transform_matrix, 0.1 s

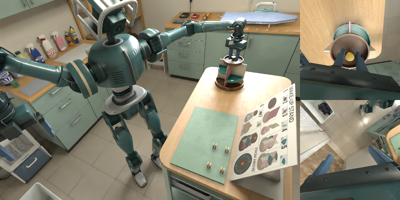R 321 -467 1273, 0 0 -100, 0 100 0, 110. L 301 647 1059, 0 1 -100, -100 4 0, 32. Base. Camera 822 -325 1667, -65 39 -65, 61 78 -14
right matrix: -1.000 0.000 0.000 0.321 0.000 1.000 0.000 -0.467 0.000 0.000 -1.000 1.273; gripper: 0.110
left matrix: -0.036 -0.999 -0.001 0.301 -0.999 0.036 0.007 0.647 -0.007 0.001 -1.000 1.059; gripper: 0.032
base: 0.000 0.000 0.000

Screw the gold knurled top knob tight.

left matrix: 0.422 -0.907 0.004 0.301 -0.907 -0.422 0.006 0.647 -0.004 -0.007 -1.000 1.060
